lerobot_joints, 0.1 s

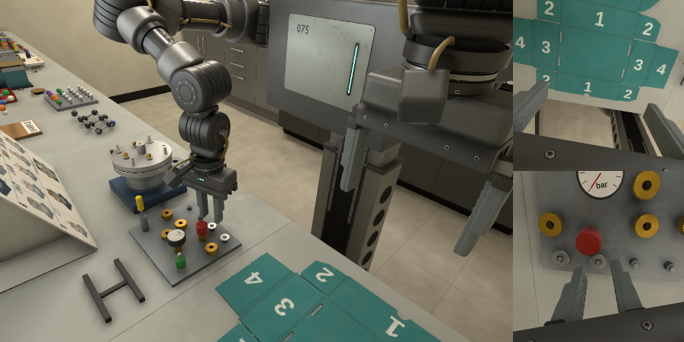R joints 101 2 -115 113 -63 1 -2, 407 -37 54, 0 1 -100, 35 -94 -1, 28. L joints -26 139 40 121 -67 37 157, 424 346 323, 0 0 -100, 0 -100 0, 110. Torso joints 752. Base. Camera 697 438 517, -56 -63 -53, -76 65 3
{"right_j1.pos": 100.6, "right_j2.pos": 1.9, "right_j3.pos": -115.2, "right_j4.pos": 113.1, "right_j5.pos": -62.7, "right_j6.pos": 0.5, "right_j7.pos": -1.6, "right_grip.pos": 26, "left_j1.pos": -26.1, "left_j2.pos": 139.2, "left_j3.pos": 40.3, "left_j4.pos": 120.6, "left_j5.pos": -67.1, "left_j6.pos": 37.4, "left_j7.pos": 156.8, "left_grip.pos": 100, "t1.pos": 752.5, "forward.pos": 0.0, "left.pos": 0.0, "turn_left.pos": 0.0}

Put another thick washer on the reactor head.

{"right_j1.pos": 100.3, "right_j2.pos": 1.9, "right_j3.pos": -115.4, "right_j4.pos": 113.0, "right_j5.pos": -62.6, "right_j6.pos": 0.2, "right_j7.pos": -1.8, "right_grip.pos": 26, "left_j1.pos": -26.1, "left_j2.pos": 139.2, "left_j3.pos": 40.3, "left_j4.pos": 120.6, "left_j5.pos": -67.1, "left_j6.pos": 37.4, "left_j7.pos": 156.9, "left_grip.pos": 100, "t1.pos": 752.4, "forward.pos": 0.0, "left.pos": 0.0, "turn_left.pos": 0.0}
